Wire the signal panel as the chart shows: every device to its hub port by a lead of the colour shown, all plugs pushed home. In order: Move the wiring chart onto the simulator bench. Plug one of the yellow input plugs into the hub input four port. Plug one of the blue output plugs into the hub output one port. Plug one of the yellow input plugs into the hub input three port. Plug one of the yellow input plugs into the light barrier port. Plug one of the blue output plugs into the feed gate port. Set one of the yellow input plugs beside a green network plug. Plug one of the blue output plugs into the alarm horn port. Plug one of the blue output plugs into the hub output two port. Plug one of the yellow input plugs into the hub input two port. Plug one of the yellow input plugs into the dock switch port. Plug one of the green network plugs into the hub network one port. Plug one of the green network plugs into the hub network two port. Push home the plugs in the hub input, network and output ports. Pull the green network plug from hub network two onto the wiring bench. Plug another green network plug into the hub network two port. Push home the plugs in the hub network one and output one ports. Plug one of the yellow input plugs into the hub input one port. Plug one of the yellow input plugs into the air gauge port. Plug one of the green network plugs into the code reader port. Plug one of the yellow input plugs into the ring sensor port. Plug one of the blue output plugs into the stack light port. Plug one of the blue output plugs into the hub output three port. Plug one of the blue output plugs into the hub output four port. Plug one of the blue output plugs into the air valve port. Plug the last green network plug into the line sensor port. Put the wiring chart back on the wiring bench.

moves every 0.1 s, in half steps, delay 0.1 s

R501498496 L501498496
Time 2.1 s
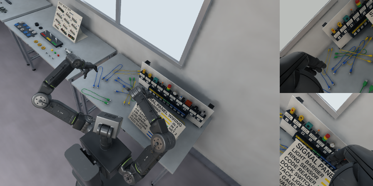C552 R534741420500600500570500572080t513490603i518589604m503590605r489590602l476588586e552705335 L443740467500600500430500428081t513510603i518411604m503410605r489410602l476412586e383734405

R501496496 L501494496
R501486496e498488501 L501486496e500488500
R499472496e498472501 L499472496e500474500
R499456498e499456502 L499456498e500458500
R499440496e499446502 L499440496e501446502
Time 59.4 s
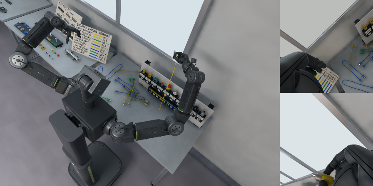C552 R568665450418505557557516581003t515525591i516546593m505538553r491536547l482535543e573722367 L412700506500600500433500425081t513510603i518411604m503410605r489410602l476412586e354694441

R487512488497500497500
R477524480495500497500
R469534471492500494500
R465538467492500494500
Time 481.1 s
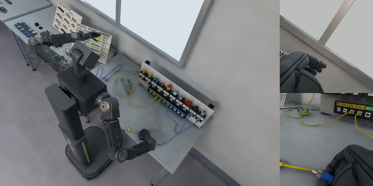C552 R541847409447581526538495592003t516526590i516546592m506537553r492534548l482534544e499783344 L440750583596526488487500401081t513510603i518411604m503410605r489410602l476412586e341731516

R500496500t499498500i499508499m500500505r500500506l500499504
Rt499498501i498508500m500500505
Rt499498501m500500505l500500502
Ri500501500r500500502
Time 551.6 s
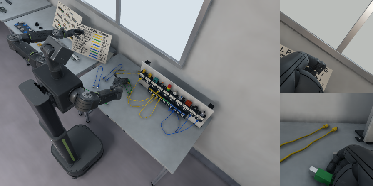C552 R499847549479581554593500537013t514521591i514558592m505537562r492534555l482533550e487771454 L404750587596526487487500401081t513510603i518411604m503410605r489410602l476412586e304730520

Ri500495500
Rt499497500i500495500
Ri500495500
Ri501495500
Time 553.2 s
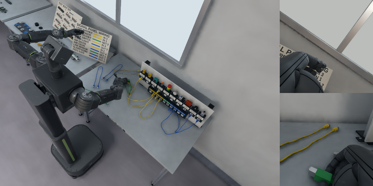C552 R499847549478581554593500538004t515525591i515547592m506537556r492534551l483533546e488771453 L404750587596526487487500401081t513510603i518411604m503410605r489410602l476412586e304730520

Rm500500498r500500498
hold
R499500496t501512494i503487492m500501498r500501499l500501499
R497486494i503486491l500501499
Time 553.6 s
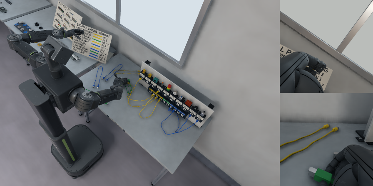C552 R499847549478581554593500538004t515525591i515547593m506537554r492533549l482533544e488771453 L404750587596526487487500401081t513510603i518411604m503410605r489410602l476412586e304730520

R495464494t501513494
R485426489501500501500t501511495i503488492r499501499l500501499e553454482
R473394484505498503500t501507497i502491495e569436473
R463370482514492512500t501508496i502490494e579430459
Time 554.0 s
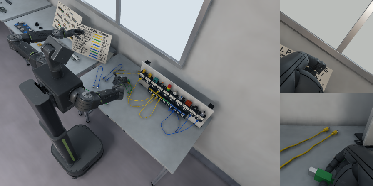C552 R498841549478581554593500537004t515525591i515547593m506538553r492535548l482535543e491769452 L404751587596526487487500401081t513510603i518411604m503410605r489410602l476412586e304731520

R454362482522484521500t501510495i502489493r500501499e576436450
R451358485527478527500t501511495i500487492e570444443
R450356486531474531500t501512494i500486491e561452442
R450354486532472533500r500501500e554452443
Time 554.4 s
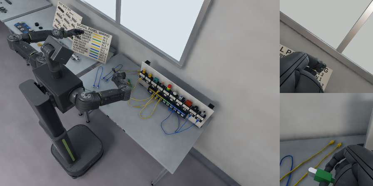C552 R491821547467573560590505544004t514525591i516547593m506538553r492536547l482535543e503759445 L404750587596526487487500401081t513510603i518411604m503410605r489410602l476412586e304730520

R451354485531472534500t502512494e547454447
R457362482528474531500e539454454
R460372479523478528500
R467380478519482524500
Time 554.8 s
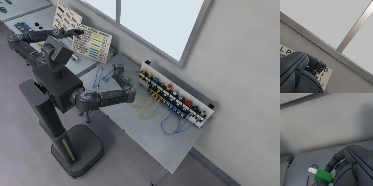C552 R484800545448556565582511556004t514525591i516547593m506538553r492536547l482535543e510752437 L404750587596526487487500401081t513510603i518411604m503410605r489410602l476412586e304731520

R470388476516484521500
R474392475513486518500
R477394475512486516500e520444471
R476396473512486516500e518438473
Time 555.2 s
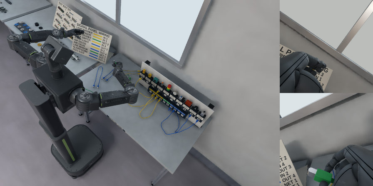C552 R479782542438545564576514563004t514525591i516547593m506538553r492536547l482535543e514746431 L404750587596526487487500401081t513510603i518411604m503410605r489410602l476412586e304731520

R476396473512486516500e515438475
R477396472510486518500e513442475
R479396473510486518500e510444475
R479396473510486518500e507442478
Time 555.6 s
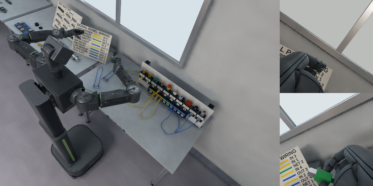C552 R475767539430535562570517569004t514525591i516547593m506538553r492536547l482535543e517737427 L404750587596526487487500401081t513510603i518411604m503410605r489410602l476412586e304731520

R476396473512486516500
R476396473511486515500t503512494
R476398473511486515500
R480412478509486513500
